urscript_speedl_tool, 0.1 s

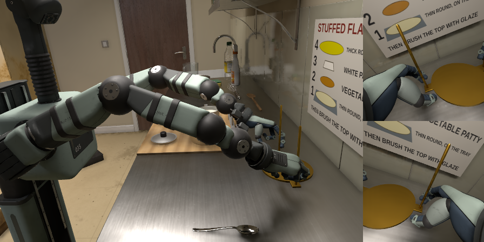R 242 386 581, 29 85 44, 93 -14 -33, 40, tips 13 14 104, 20 66 106, 5 67 105, -8 34 56. L 257 384 741, 19 85 -49, -98 16 -12, 40, tips 13 -14 104, 20 -66 106, 5 -67 105, -8 -34 56. Base. Camera 418, -3 35 94, 100 9 0

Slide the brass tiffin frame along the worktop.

speedl(in_tool([-0.025, -0.156, -0.044, 0.00, 0.00, 0.00]), a=5) # right
rq_move(130) # right
set_thumb([0.000, 0.000, 0.000]) # right
set_index([0.000, 0.000, 0.000]) # right
set_middle([0.000, 0.000, 0.000]) # right
set_ring([0.000, 0.000, 0.000]) # right
speedl(in_tool([-0.016, 0.159, -0.040, 0.00, 0.00, 0.00]), a=5) # left
rq_move(130) # left
set_thumb([0.000, 0.000, 0.000]) # left
set_index([0.000, 0.000, 0.000]) # left
set_middle([0.000, 0.000, 0.000]) # left
set_ring([0.000, 0.000, 0.000]) # left
set_base([0.000, 0.000, 0.00])
